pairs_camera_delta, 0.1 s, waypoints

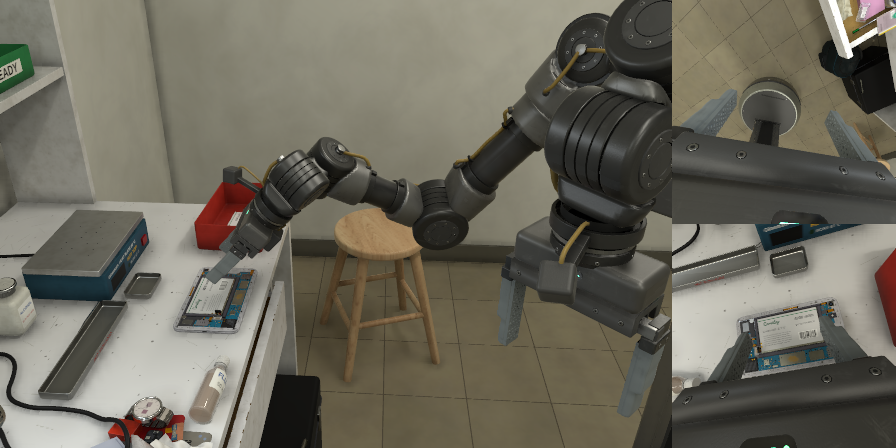R -196 62 1074, -66 63 40, 7 -48 87, 84. L 205 123 560, 1 87 49, -65 -36 67, 110. Camera 656, -1 -87 -49

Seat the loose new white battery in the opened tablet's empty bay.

R: position x=+6 y=-9 z=-5 rotation rx=+0.1 ry=+0.1 rz=+0.1 | L: position x=+0 y=+0 z=+0
